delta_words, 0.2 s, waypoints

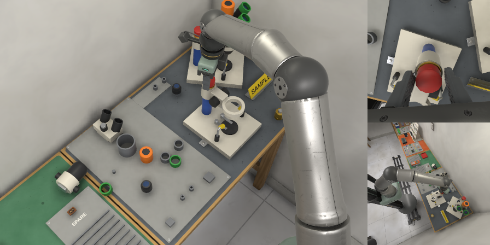R 84 940 797, -1 100 0, 33 0 94, 45. Base. Camera 1118, 1 83 56, 100 -1 0

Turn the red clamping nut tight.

R right 0 ccw 29 B500500500
